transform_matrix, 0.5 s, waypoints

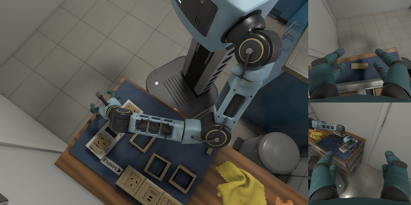R 359 -300 409, 52 70 -49, 82 -57 5, 112, tips 19 -66 131, 19 66 131, -19 66 131, -19 -66 131. L 499 23 81, 13 -66 -74, -98 -20 0, 69, tips 19 43 131, 19 -43 131, -19 -43 131, -19 43 131. Base. Camera 463 343 987, -15 -23 -96, -86 51 2
right matrix: 0.238 0.821 0.519 0.359 0.427 -0.569 0.703 -0.300 0.872 0.054 -0.486 0.409; gripper: 0.112; thumb: 0.019 -0.066 0.131; index: 0.019 0.066 0.131; middle: -0.019 0.066 0.131; ring: -0.019 -0.066 0.131
left matrix: 0.144 -0.980 0.134 0.499 -0.728 -0.197 -0.656 0.023 0.670 -0.003 -0.743 0.081; gripper: 0.069; thumb: 0.019 0.043 0.131; index: 0.019 -0.043 0.131; middle: -0.019 -0.043 0.131; ring: -0.019 0.043 0.131
base: 0.000 0.000 0.000

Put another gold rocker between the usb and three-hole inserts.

right matrix: 0.237 0.821 0.520 0.359 0.428 -0.569 0.703 -0.300 0.872 0.055 -0.486 0.409
left matrix: 0.144 -0.980 0.134 0.499 -0.729 -0.197 -0.656 0.024 0.670 -0.003 -0.743 0.052; gripper: 0.070; middle: -0.019 -0.044 0.131
